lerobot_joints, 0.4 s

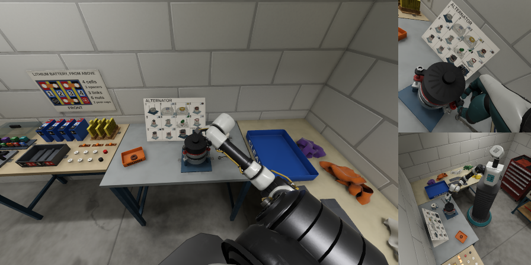R joints 6 40 112 23 -81 34, 461 -426 184, 0 1 -100, 93 -36 0, 8, tips 14 30 124, 16 62 126, 7 44 68, -10 41 59, -22 40 54. Torso joints 443. Base. Head -37 41. Camera 58 -56 733, 60 -45 -66, -60 -80 0
{"j1.pos": 5.9, "j2.pos": 40.4, "j3.pos": 111.5, "j4.pos": 23.3, "j5.pos": -81.2, "j6.pos": 33.6, "grip.pos": 9, "thumb_x.pos": 13.7, "thumb_y.pos": 29.9, "thumb_z.pos": 124.1, "index_x.pos": 16.2, "index_y.pos": 62.4, "index_z.pos": 125.8, "middle_x.pos": 6.7, "middle_y.pos": 43.7, "middle_z.pos": 68.0, "ring_x.pos": -9.8, "ring_y.pos": 41.2, "ring_z.pos": 59.0, "little_x.pos": -21.8, "little_y.pos": 40.0, "little_z.pos": 53.8, "t1.pos": 442.5, "forward.pos": 0.0, "left.pos": 0.0, "turn_left.pos": 0.0, "pan.pos": -37.1, "tilt.pos": 41.4}

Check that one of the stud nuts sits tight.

{"j1.pos": 7.0, "j2.pos": 45.5, "j3.pos": 120.5, "j4.pos": 27.7, "j5.pos": -89.2, "j6.pos": 39.2, "grip.pos": 26, "thumb_x.pos": 14.4, "thumb_y.pos": 18.9, "thumb_z.pos": 124.2, "index_x.pos": 15.0, "index_y.pos": 74.7, "index_z.pos": 124.8, "middle_x.pos": 5.7, "middle_y.pos": 44.7, "middle_z.pos": 72.0, "ring_x.pos": -9.8, "ring_y.pos": 40.9, "ring_z.pos": 64.5, "little_x.pos": -21.4, "little_y.pos": 39.3, "little_z.pos": 57.8, "t1.pos": 442.6, "forward.pos": 0.0, "left.pos": -0.1, "turn_left.pos": 0.0, "pan.pos": -37.1, "tilt.pos": 41.3}
